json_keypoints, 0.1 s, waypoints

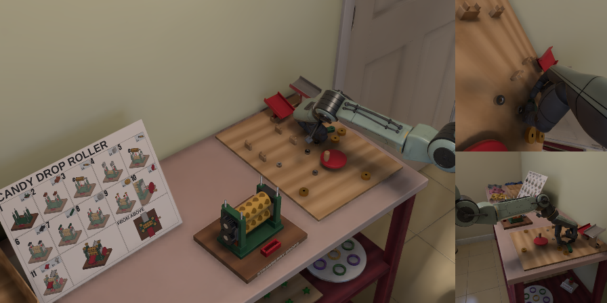R 699 -64 13, -7 -41 -91, 99 -17 0, 6, tips 23 37 129, 25 70 130, 8 54 75, -13 52 67. Base. Camera -197 1321 1358, 51 -56 -66, -74 -67 0
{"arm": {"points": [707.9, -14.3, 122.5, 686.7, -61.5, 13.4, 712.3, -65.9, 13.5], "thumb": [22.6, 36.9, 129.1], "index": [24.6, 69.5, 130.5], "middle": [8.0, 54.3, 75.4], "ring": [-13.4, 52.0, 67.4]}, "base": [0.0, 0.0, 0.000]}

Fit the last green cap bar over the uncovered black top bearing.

{"arm": {"points": [711.0, -13.9, 124.1, 689.2, -60.4, 15.1, 710.6, -65.3, 15.1], "thumb": [22.8, 39.5, 127.9], "index": [25.3, 66.7, 129.3], "middle": [8.0, 53.3, 77.8], "ring": [-13.4, 51.0, 68.9]}, "base": [0.6, 0.0, 0.000]}
